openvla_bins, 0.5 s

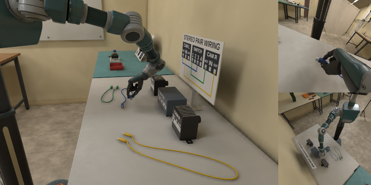R -28 20 1034, -13 99 5, -98 -12 -14, 0, tips 25 54 118, 23 75 128, 5 40 64, -10 38 58, -21 38 54. Base. Camera 463, 0 -93 -37

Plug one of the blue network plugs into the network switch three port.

132 130 119 143 99 67 0 128 128 128 128 128 128 128 128 128 128 128 128 128 128 128 128 128 128
